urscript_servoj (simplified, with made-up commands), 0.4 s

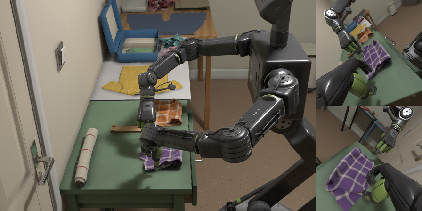R joints 79 21 -90 76 106 -54 -44, 506 22 851, 1 1 -100, 0 100 1, 36, tips 15 21 124, 24 72 125, 7 72 125, -9 40 66, -21 39 60. L joints 81 56 -94 88 121 -58 -67, 478 223 855, 0 -3 -100, -8 100 -3, 45, tips 15 -17 124, 24 -77 126, 6 -77 125, -9 -40 66, -21 -39 59. Torso joints 385. Base. Camera 398 1498 1828, 4 -87 -50, -100 -3 -3
right: servoj([1.3703, 0.3666, -1.5700, 1.3289, 1.8433, -0.9339, -0.7715])
right: rq_move(160)
right: set_thumb([0.015, 0.021, 0.124])
right: set_index([0.024, 0.072, 0.125])
right: set_middle([0.007, 0.072, 0.125])
right: set_ring([-0.009, 0.040, 0.066])
right: set_little([-0.021, 0.039, 0.060])
left: servoj([1.4057, 0.9782, -1.6359, 1.5398, 2.1044, -1.0138, -1.1621])
left: rq_move(137)
left: set_thumb([0.015, -0.017, 0.124])
left: set_index([0.024, -0.077, 0.126])
left: set_middle([0.006, -0.077, 0.125])
left: set_ring([-0.009, -0.040, 0.066])
left: set_little([-0.021, -0.039, 0.059])
set_torso([0.385])
set_base([0.000, 0.000, 0.0000])

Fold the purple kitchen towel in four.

right: servoj([1.3502, 0.4149, -1.5688, 1.3477, 1.8498, -0.9364, -0.8092])
right: set_ring([-0.010, 0.040, 0.066])
right: set_little([-0.022, 0.039, 0.059])
left: servoj([1.3986, 0.8353, -1.6832, 1.5264, 2.0716, -0.9084, -1.0748])
left: rq_move(136)
left: set_ring([-0.010, -0.040, 0.066])
set_torso([0.384])
set_base([0.000, 0.000, -0.0002])
